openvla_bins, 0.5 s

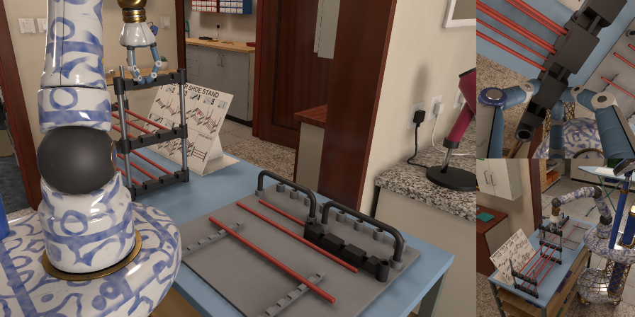R -261 -219 1006, 3 89 45, 68 32 -66, 20, tips 0 -29 147, 9 8 144, -10 8 143. Base. Camera 1366, 2 -92 -40

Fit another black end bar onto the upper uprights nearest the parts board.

128 138 132 128 128 128 9 128 128 128 128 128 128 128 128 128 128 128 128
